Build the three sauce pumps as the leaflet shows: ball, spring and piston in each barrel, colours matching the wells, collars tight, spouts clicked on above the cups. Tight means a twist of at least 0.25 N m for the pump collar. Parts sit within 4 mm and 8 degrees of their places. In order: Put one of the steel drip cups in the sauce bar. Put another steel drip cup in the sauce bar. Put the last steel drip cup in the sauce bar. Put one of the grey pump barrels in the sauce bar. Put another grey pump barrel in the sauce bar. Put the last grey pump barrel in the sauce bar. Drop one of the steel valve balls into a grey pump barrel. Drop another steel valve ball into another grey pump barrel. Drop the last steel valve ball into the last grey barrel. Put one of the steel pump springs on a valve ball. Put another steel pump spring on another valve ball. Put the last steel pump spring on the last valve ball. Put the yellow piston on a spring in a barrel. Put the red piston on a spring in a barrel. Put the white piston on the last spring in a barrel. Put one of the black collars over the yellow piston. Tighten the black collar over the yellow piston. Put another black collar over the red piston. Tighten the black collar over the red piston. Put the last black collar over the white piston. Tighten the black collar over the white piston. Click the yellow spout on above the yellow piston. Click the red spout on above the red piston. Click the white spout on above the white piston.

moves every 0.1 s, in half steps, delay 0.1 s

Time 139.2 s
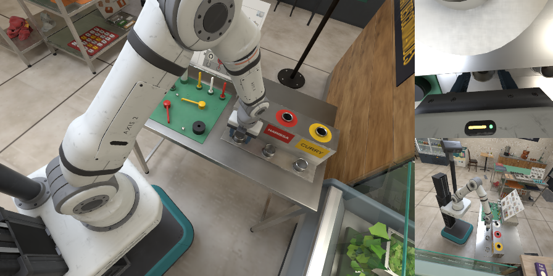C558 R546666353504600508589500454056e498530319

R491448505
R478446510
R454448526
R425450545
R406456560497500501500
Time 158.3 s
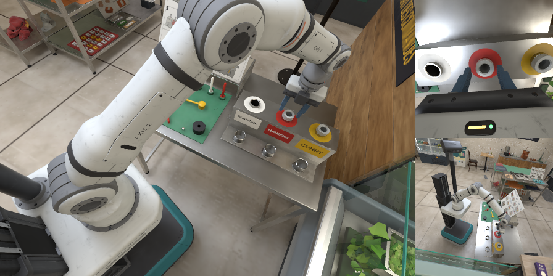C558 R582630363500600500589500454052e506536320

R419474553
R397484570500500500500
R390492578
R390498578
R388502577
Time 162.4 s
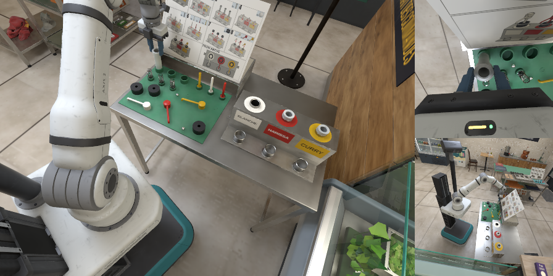C558 R455643447500600500589500454039e449543362

R515436489
R540438471
R568442450
R592448430
R604458422
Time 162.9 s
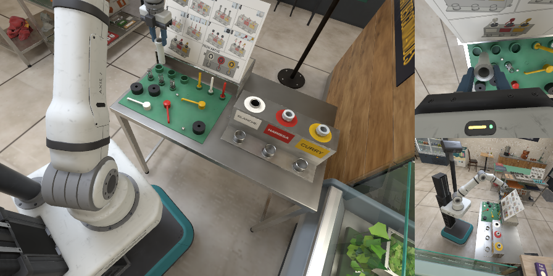C558 R465628440500600500589500454039e454533352

R610466418
R612470419
R612470419
R612472419
R613472417
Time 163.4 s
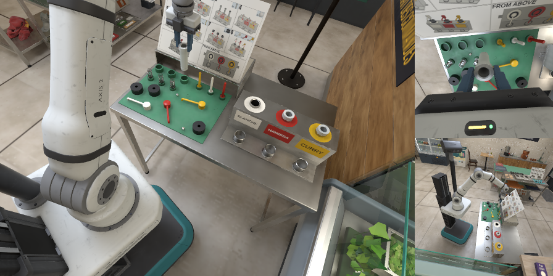C558 R492619420499600500589501454039e464523337

R613474417
R613474417
R612474419
R612476419
R612476419
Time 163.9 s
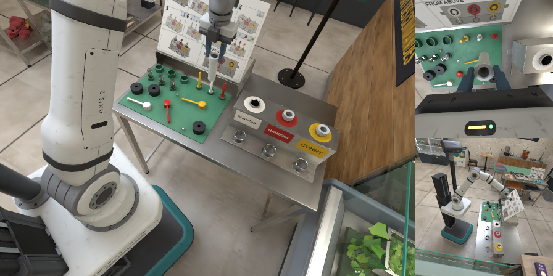C558 R521613400499600501589501454039e473520326

R613476417
R612478419
R603484424498500499500
R592490434
R568498450
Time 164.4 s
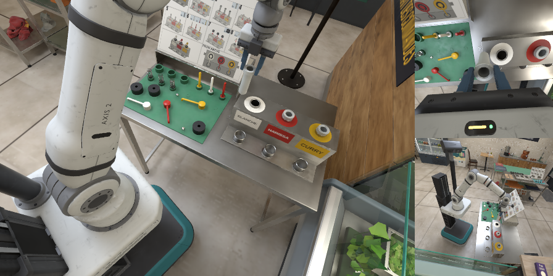C558 R548608380499600500589501454039e483521320

R544506468
R520506484
hold
hold
hold
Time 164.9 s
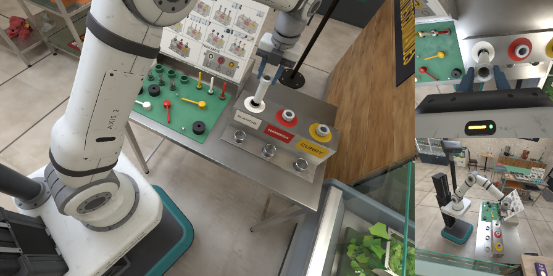C558 R556609374500600500589500454039e486522319

hold
R498510504
R496520505
R497532503
R497540501
R500560500
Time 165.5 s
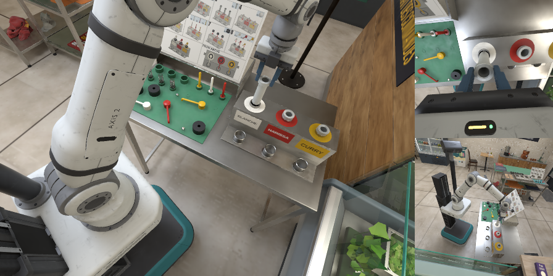C558 R556613375500600500589500454039e487523320

R500578500
R500586500
R500580500
R500560500
R500540500
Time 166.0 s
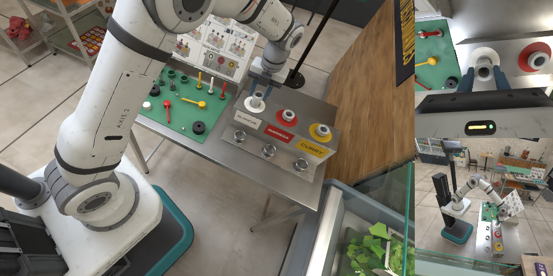C558 R556632375500600500589500454039e493528324

R498520499
hold
hold
R500500500
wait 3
R500500500500500500513
hold
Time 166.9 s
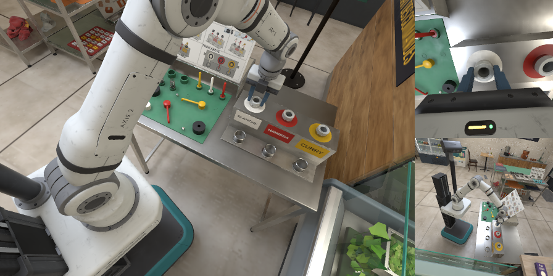C558 R556636375500600500589500454039e493529325

hold
hold
R500498500
R500484500
R498466499
